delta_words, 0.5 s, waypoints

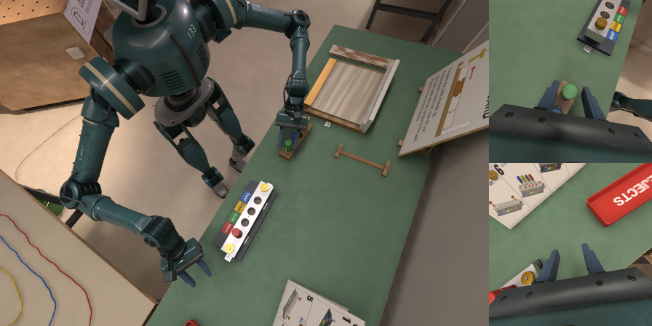R -230 729 -32, 34 77 -54, -84 -1 -54, 43. L 70 763 425, -17 78 -61, -96 0 27, 44. Base. Camera 1663, -12 90 42, 99 13 0

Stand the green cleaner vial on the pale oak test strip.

R right 0 L right 1 down 1 tipaway 0 close 26 B500500500
